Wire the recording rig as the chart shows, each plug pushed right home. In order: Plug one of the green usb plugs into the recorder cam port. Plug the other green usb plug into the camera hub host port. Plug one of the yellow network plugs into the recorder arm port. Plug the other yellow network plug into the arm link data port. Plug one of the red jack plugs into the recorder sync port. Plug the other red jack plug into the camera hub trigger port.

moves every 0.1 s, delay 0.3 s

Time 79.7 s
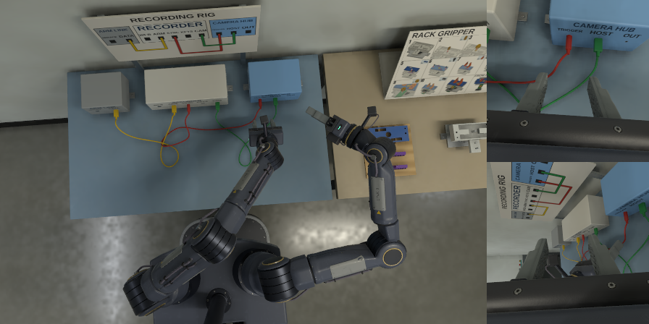C584 R550767318426536557544590501050e607778214 L518815321496577563600500507050e480736225

L499499499
hold
hold
hold
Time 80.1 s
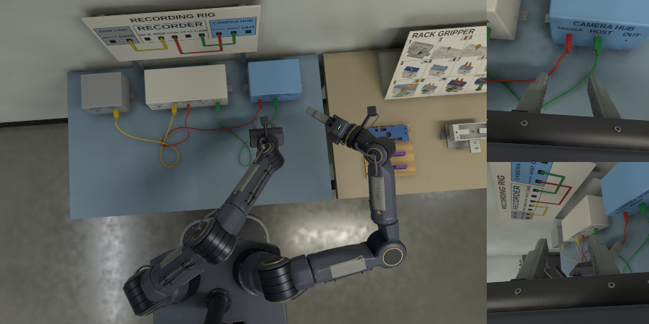C584 R550767318426536557544590501050e607778214 L518815320496578563600500507050e480735224

hold
hold
hold
hold
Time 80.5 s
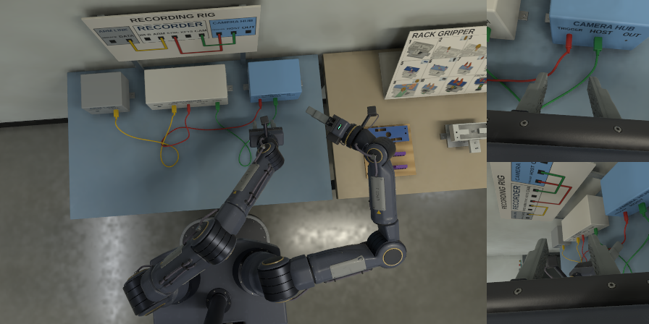C584 R550767318426536557544590501050e607778214 L518815320496578563600500507050e480735224

done
